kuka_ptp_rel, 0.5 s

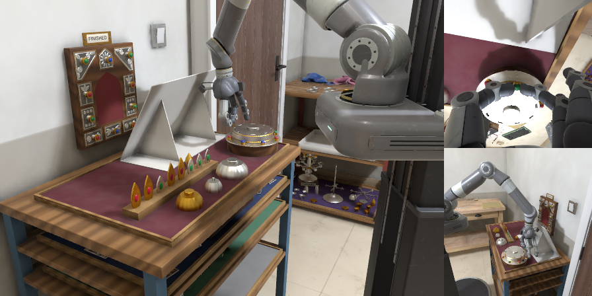R joints 43 48 -16 91 -8 54 35, 369 -497 93, -14 -1 -99, -32 -94 6, 8, tips 0 -18 158, 30 95 176, 0 13 160, -30 95 176. Torso joints 863. Base. Camera 380 871 486, 2 -94 -34, -100 -2 0

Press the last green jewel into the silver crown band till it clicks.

PTP_REL {A1 0.12, A2 0.81, A3 0.07, A4 -1.07, A5 0.16, A6 0.63, A7 0.29}
GRIP(0.0)
